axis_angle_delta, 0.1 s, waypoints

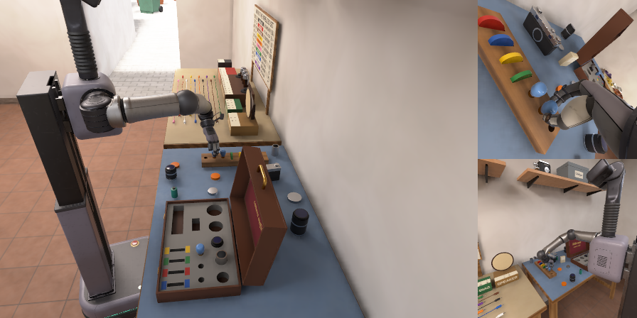R 495 -26 62, 0 -1 -100, 1 -100 1, 23, tips 13 21 105, 20 57 106, 5 57 106, -8 34 55. Base. Camera 153 -1141 803, 32 77 -56, 93 -36 4

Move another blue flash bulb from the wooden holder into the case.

position: 0.0 0.0 -0.5; rotation: 0.19 -0.94 0.27 0.1; gripper: 2.6; thumb: 0.0 -0.1 -0.1; index: 0.0 0.1 -0.1; middle: 0.0 0.2 -0.1; ring: 0.0 0.0 -0.1
base: 0.0 0.0 0.1
